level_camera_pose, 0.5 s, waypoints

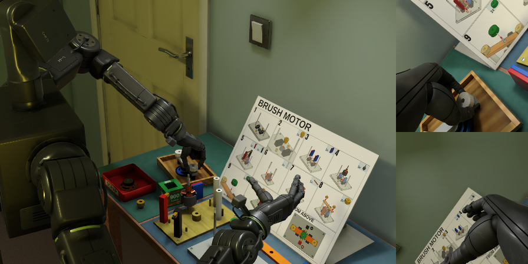R 166 634 1020, -2 -16 99, 100 -1 2, 81, tips 13 -10 103, 18 89 104, 3 90 105, -11 90 102, -24 88 86. L -11 830 1413, -2 100 0, -94 -2 -34, 10, tips 12 -23 104, 12 -55 105, 6 -37 56, -8 -33 50, -18 -33 45. Base. Camera 884, 0 45 89, 100 0 0
R542658505498484599600499502081t500500500i500500500m500500500r500500500l500500500 L497708603498600500406498466010t500500500i500500500m500500500r500500500l500500500 B500500500

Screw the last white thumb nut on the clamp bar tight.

L497708604500600500416500555000t503484494i503518494m500499497r500499497l500499498
